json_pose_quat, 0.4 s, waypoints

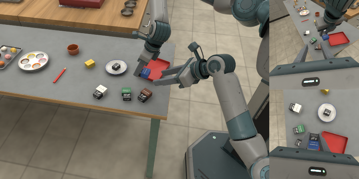R 362 -524 95, 16 -31 -94, -88 -48 0, 37. L 391 -348 201, 22 -74 -64, -96 -29 0, 57. Camera 880 87 843, -42 -52 -74, -77 63 0
{"right": {"position": [0.362, -0.524, 0.095], "rotation": [0.092, 0.846, -0.503, 0.152], "gripper": 0.037}, "left": {"position": [0.391, -0.348, 0.201], "rotation": [0.255, 0.725, -0.540, 0.342], "gripper": 0.057}}

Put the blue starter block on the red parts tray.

{"right": {"position": [0.275, -0.568, 0.075], "rotation": [0.078, 0.891, -0.418, 0.162], "gripper": 0.028}, "left": {"position": [0.392, -0.348, 0.201], "rotation": [0.257, 0.724, -0.539, 0.345]}}
